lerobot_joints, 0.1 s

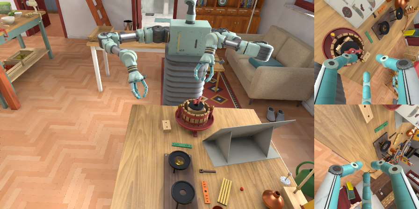R joints 79 76 -86 126 82 -57 41, 491 -299 259, 55 32 -77, 66 39 64, 24, tips 0 -20 146, 17 10 146, -17 10 147. L joints 94 31 -79 144 109 -117 -40, 405 67 349, 51 -20 -84, 84 -11 53, 50, tips 0 33 147, 28 -16 146, -29 -16 147. Torso joints 422. Base. Camera 1449 -179 940, -79 -2 -61, -4 100 3
{"right_j1.pos": 78.9, "right_j2.pos": 76.5, "right_j3.pos": -86.4, "right_j4.pos": 125.7, "right_j5.pos": 82.2, "right_j6.pos": -56.6, "right_j7.pos": 41.1, "right_grip.pos": 17, "right_thumb_x.pos": 0.0, "right_thumb_y.pos": -19.9, "right_thumb_z.pos": 146.3, "right_index_x.pos": 17.3, "right_index_y.pos": 9.8, "right_index_z.pos": 146.5, "right_middle_x.pos": -17.2, "right_middle_y.pos": 9.8, "right_middle_z.pos": 146.6, "left_j1.pos": 94.4, "left_j2.pos": 31.2, "left_j3.pos": -78.7, "left_j4.pos": 144.2, "left_j5.pos": 109.2, "left_j6.pos": -117.2, "left_j7.pos": -39.5, "left_grip.pos": 35, "left_thumb_x.pos": 0.0, "left_thumb_y.pos": 32.9, "left_thumb_z.pos": 146.7, "left_index_x.pos": 28.0, "left_index_y.pos": -16.0, "left_index_z.pos": 146.1, "left_middle_x.pos": -28.8, "left_middle_y.pos": -16.5, "left_middle_z.pos": 146.7, "t1.pos": 422.4, "forward.pos": 0.0, "left.pos": 0.0, "turn_left.pos": 0.0}

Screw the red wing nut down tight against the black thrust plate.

{"done": true}
